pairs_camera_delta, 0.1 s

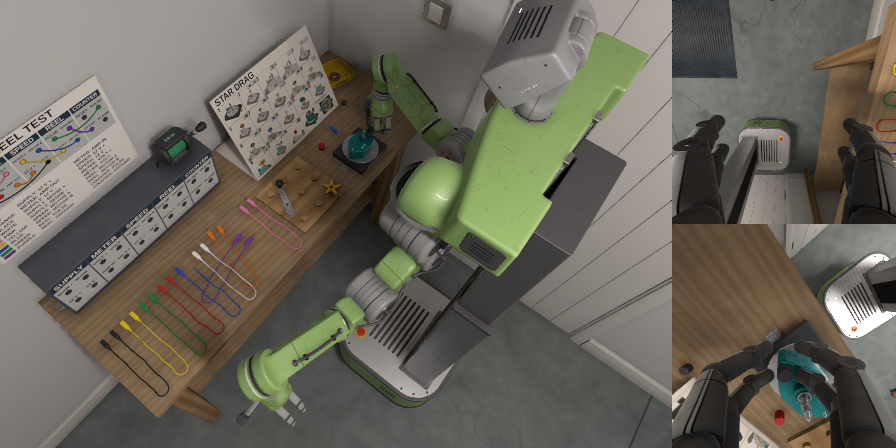R 131 -319 1564, -5 47 88, 27 86 -44, 23, tips 18 -20 147, 18 19 147, -18 20 146, -18 -20 147. L -146 392 1096, -5 46 89, -79 -57 25, 126, tips 18 74 147, 18 -74 147, -18 -74 147, -18 74 147. Base. Camera 1309, 4 -47 -88

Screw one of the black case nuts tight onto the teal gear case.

R: position x=-4 y=-7 z=+4 rotation rx=+1.3 ry=-13.7 rz=-26.1 grip=+1 thumb thumb_x=+0 thumb_y=+0 thumb_z=+0 index index_x=+0 index_y=+0 index_z=+0 middle middle_x=+0 middle_y=+0 middle_z=+0 ring ring_x=+0 ring_y=+0 ring_z=+0 | L: position x=+0 y=+0 z=+0 | base forward=+0 left=+0 turn_left=+0.0
